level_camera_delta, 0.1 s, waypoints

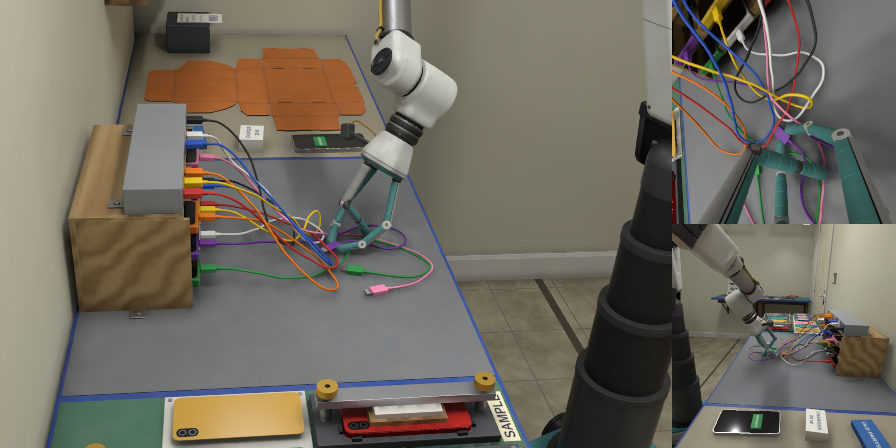R 38 737 1201, -47 82 -34, 64 57 50, 39, tips 0 53 154, 13 1 197, -12 1 196. Base. Camera 1596, 3 50 86, 100 -5 0

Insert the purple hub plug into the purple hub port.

R509497507500500500486t500500500i484502495m516498495 B500500500
